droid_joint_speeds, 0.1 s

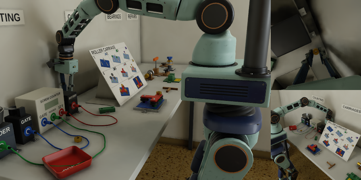R joints 0 74 -29 52 34 55 72, 704 -139 851, 9 0 -100, 98 -15 9, 24. Torso joints 431. Base. Camera -19 826 1206, 34 -90 -28, -94 -35 -3

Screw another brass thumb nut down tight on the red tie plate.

[-0.02, -0.12, -0.01, 0.09, -0.02, 0.04, -0.01, 0.91, 0.000, 0.000, 0.000, 0.00]
